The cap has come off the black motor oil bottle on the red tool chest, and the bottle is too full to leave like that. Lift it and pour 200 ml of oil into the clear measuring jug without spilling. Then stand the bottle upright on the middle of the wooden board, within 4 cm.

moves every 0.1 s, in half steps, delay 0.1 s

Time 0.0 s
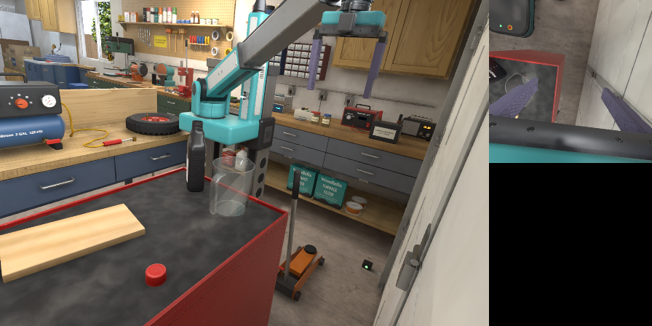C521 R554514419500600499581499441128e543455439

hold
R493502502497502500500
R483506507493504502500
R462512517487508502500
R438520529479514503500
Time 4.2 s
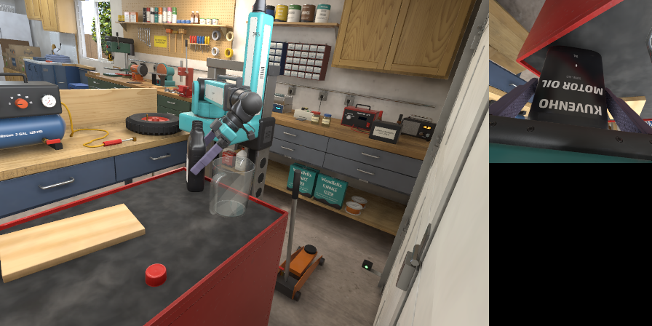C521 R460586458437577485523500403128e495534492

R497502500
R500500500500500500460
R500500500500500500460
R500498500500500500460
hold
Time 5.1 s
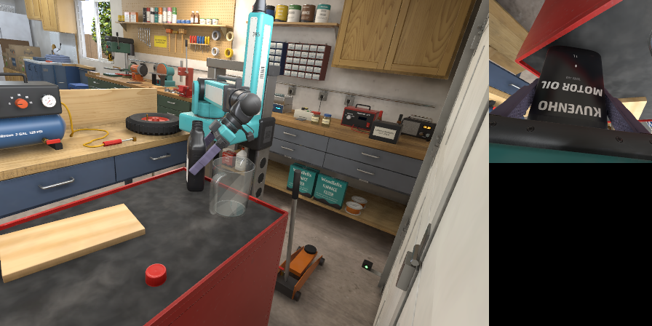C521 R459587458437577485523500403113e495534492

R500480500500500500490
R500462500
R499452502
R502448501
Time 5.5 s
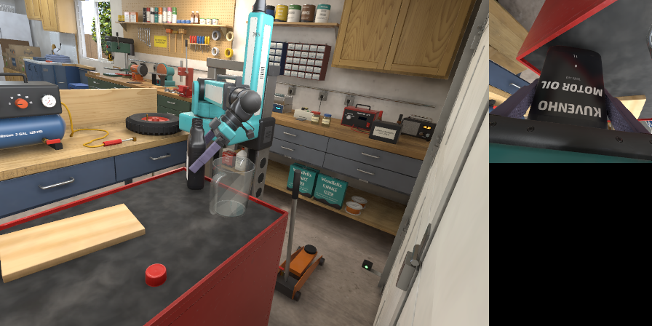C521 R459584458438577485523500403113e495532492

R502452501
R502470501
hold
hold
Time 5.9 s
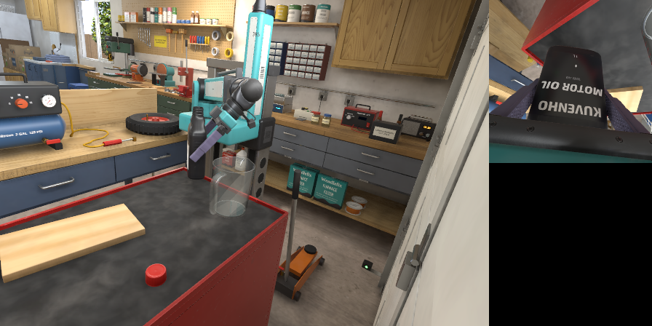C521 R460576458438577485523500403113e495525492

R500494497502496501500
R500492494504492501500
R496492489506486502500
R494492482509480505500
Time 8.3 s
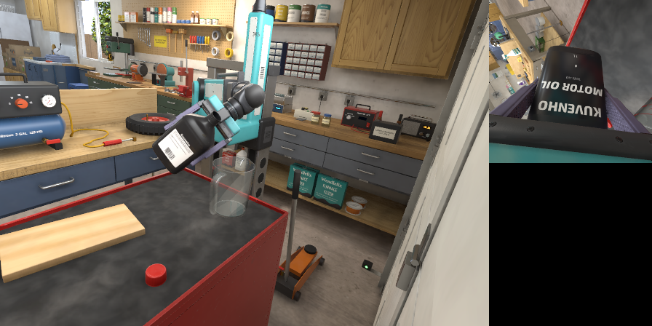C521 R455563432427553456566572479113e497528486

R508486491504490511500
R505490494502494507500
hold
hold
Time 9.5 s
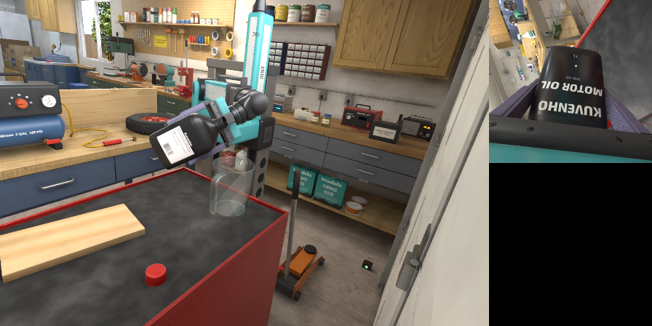C521 R454559430420537452547588489114e501536487

R488470505508500533500
R492472503506500526500
R495476503504500520500
R497482503501500514500
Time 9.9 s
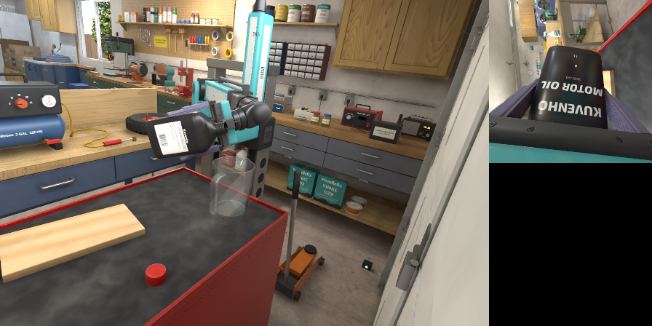C521 R452555430414523453529596494114e502539486

R499486502501500508500
R499490502500500506500
R499490502500500506500
R499492502
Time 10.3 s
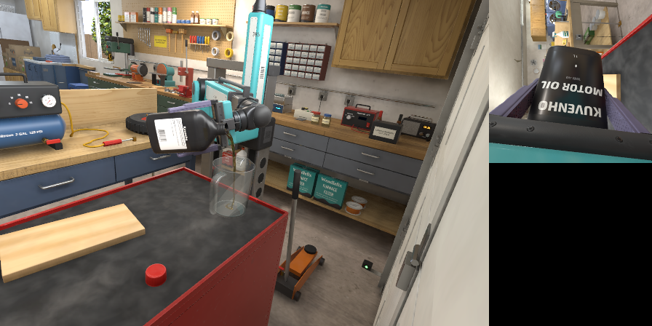C521 R451553430413517454521598495114e503541486

R499494502500500503500
R499494502500500503500
R500494500
R502492501500500503500
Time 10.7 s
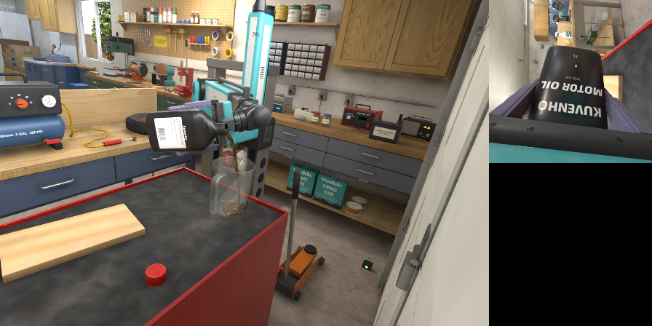C521 R451552430413515454519598496114e502541486

hold
hold
hold
hold
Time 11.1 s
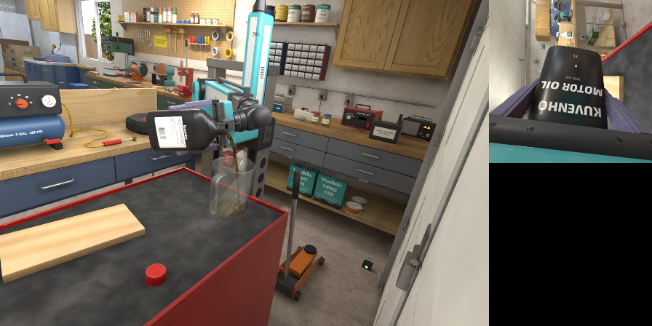C521 R451552430413514454518598496114e503541486

hold
hold
hold
hold
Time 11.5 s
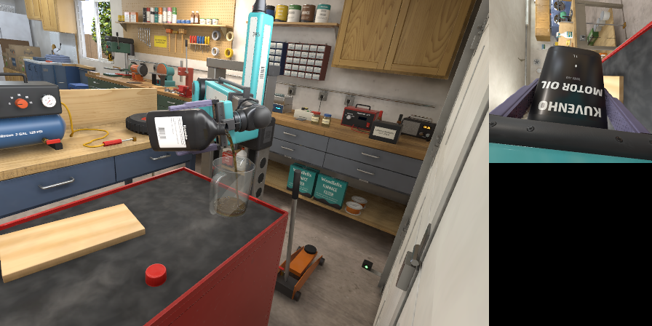C521 R451552430413514454518598496114e503541486

hold
hold
hold
hold
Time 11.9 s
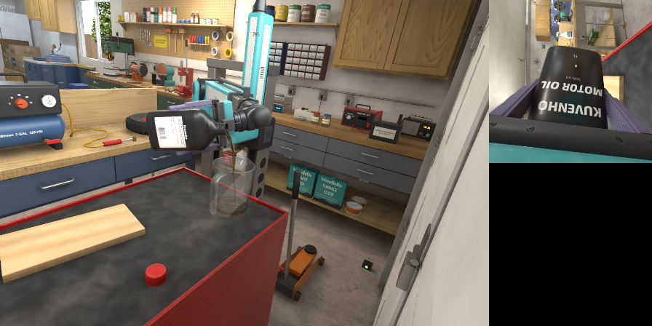C521 R451552430413514454518598496114e503541486

R500494500500500503500
R500492500
R499494502500500503500
R499494502500500503500
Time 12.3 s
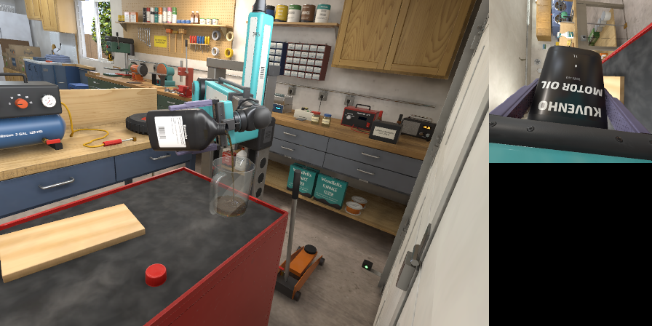C521 R451551430412514454517598496114e503541486

hold
R500494500
hold
hold
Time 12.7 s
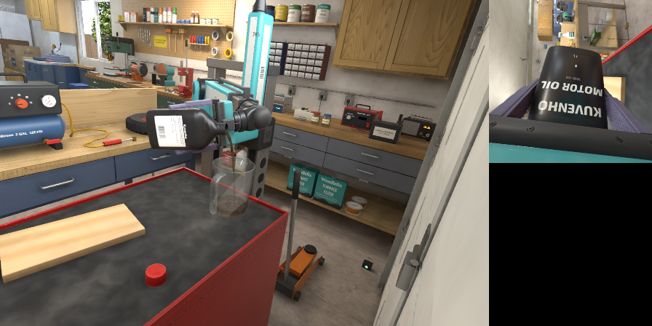C521 R451551430412513454516599496114e503541486

hold
hold
hold
hold
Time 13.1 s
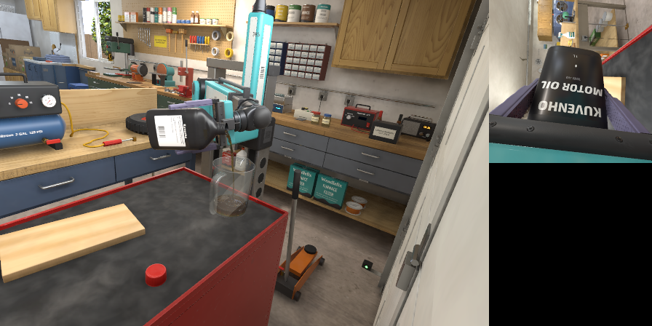C521 R451551430412513454516599496114e503541486

hold
hold
hold
hold
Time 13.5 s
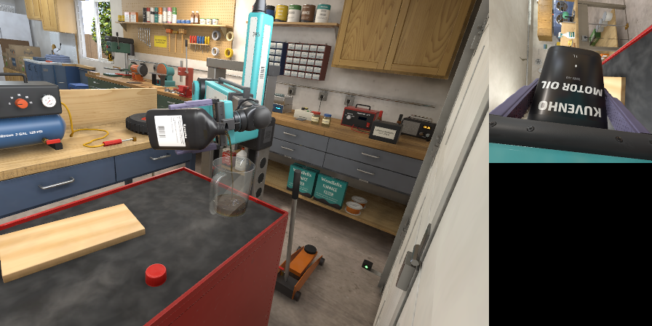C521 R451551430412513454516599496114e503541486

hold
R500492503500500506500
R500486503502500510500
R500488500
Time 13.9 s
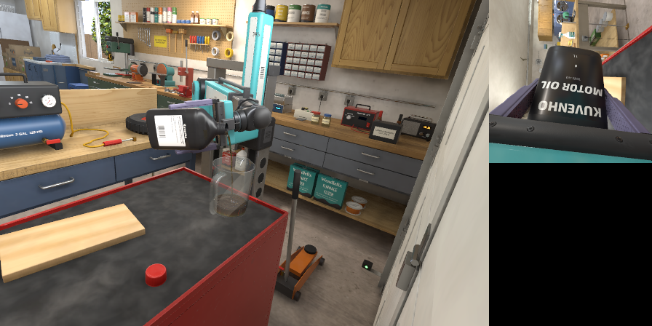C521 R451550431412511454514599497114e503542486

R500490500502500504500
R500494500500500503500
R500494500
R500494500499500502500
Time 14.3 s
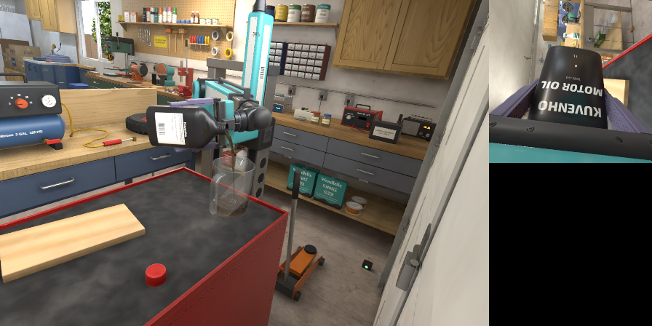C521 R451549430412509454511599498114e503542486

hold
R500502503498500496500
R502512501496500489500
R503524500494500479500
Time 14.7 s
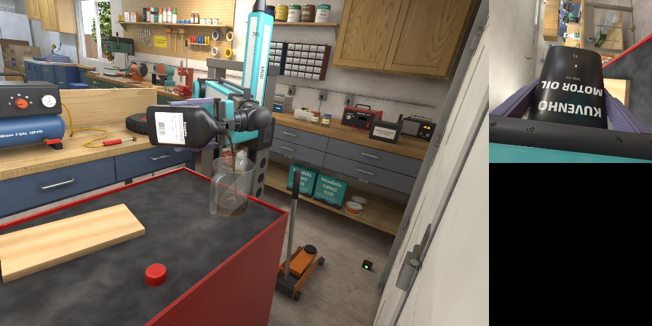C521 R451550430412510454513599497114e503542486

R506532500494500471500
R508532499493500465500
R510528501492500467500
R511520499492500469500
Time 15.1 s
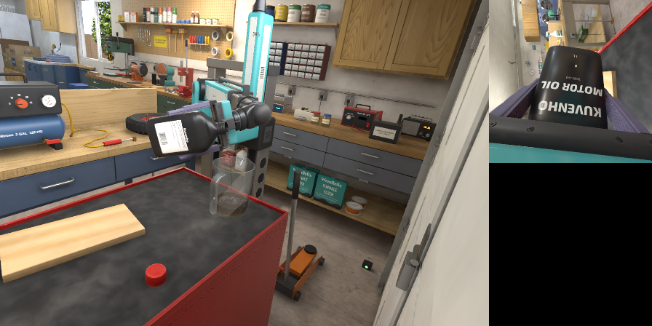C521 R452556430415525453532595493114e502538486

R513514498494500474500
R510508498497500482500
R506502500498500490500
R504498501498500496500
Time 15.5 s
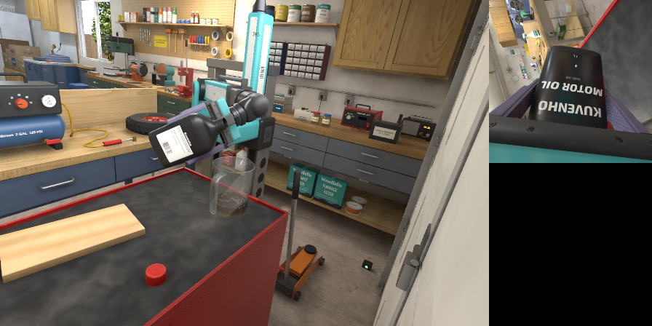C521 R454560430422540452550586489113e500533487

hold
hold
hold
hold
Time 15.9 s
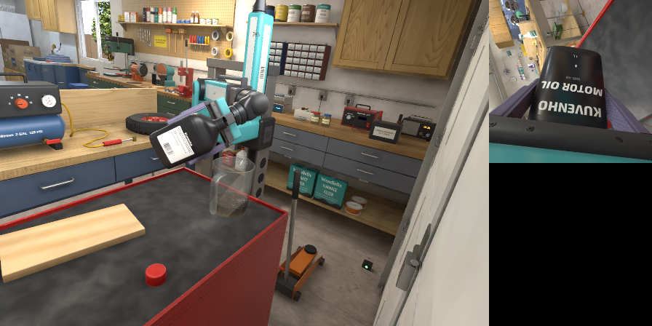C521 R455560430422540452552585488113e500533487

hold
hold
hold
R494498495498500496500
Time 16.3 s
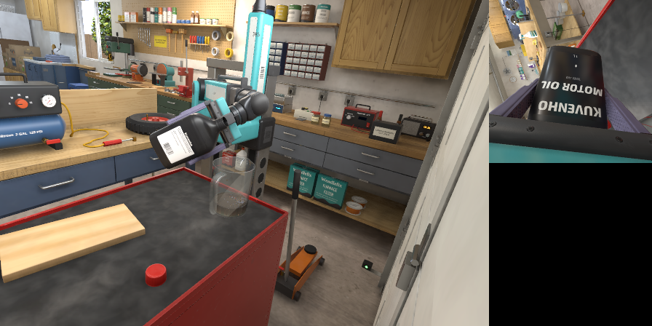C521 R455560430422540452551585489113e500533487

R486502485497500492500
R474506469496500486500
R463512457494500479500
R453518444494500471500
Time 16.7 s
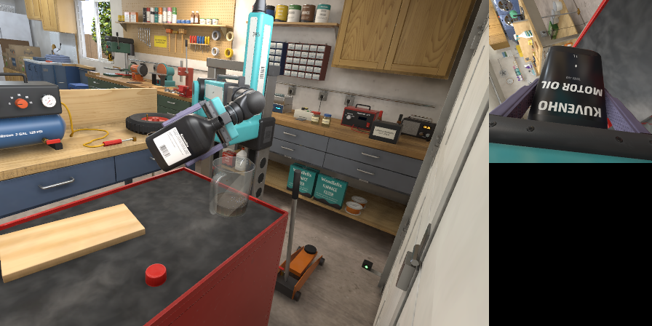C521 R451562425426546451558580487113e493531482

R445522435492500467500
R444522430492500467500
R442522432492500467500
R441520431492500467500
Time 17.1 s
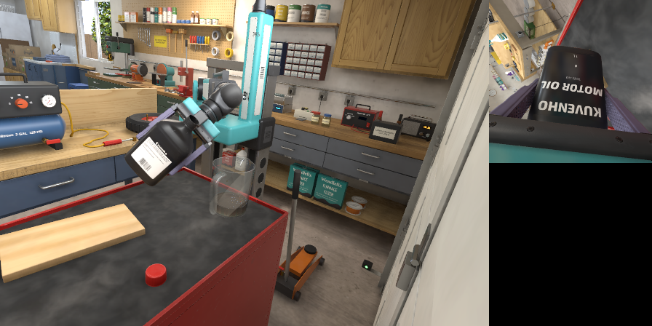C521 R440567411439560448576563483113e476527471

R442518429492500467500
R444516428492500467500
R444512428490500465500
R442508429490500465500
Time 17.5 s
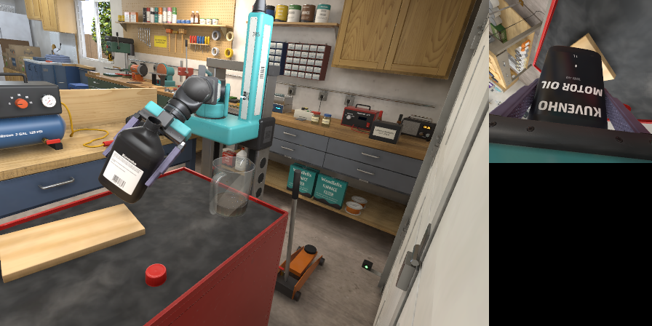C521 R429572398454569445588543480113e461525462

R442504429490500465500
R445502432492500467500
R450504436492500467500
R458514445494500471500
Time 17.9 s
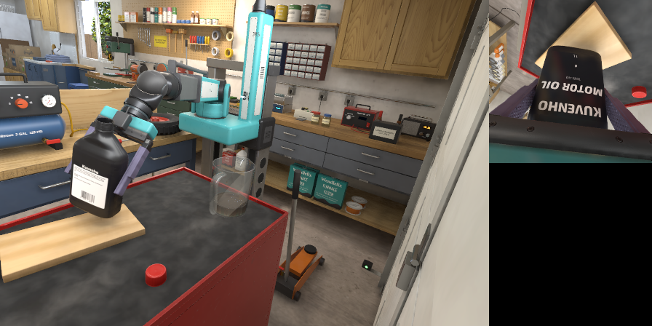C521 R417574383473576440596518479113e439524450

R467522458493500478500
R481528476495500488500
R492528491
R497518497
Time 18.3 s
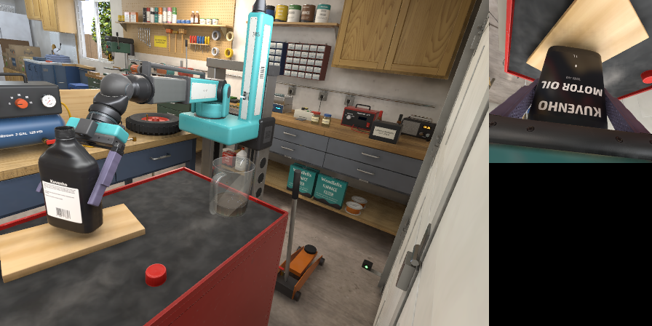C521 R409579374486576437598500478113e425527442

R499510502
hold
hold
hold
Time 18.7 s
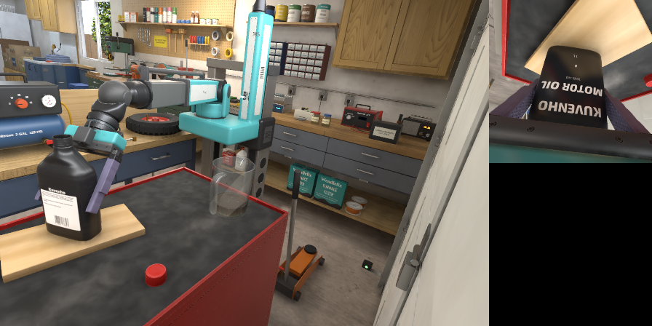C521 R409582373486576437598500478113e424530442

R502502501502500501515
hold
hold
hold
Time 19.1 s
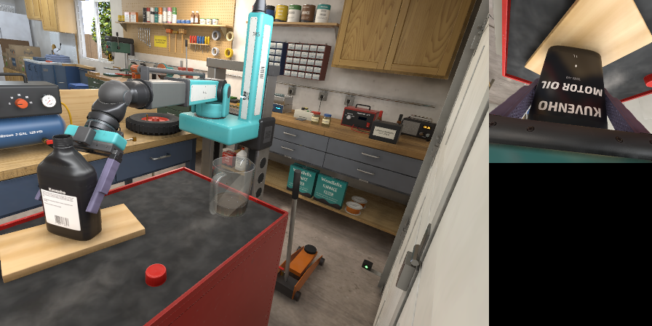C521 R409582373486576437598500478116e424530442

R499500502
R501492508
R503480515
R507460532
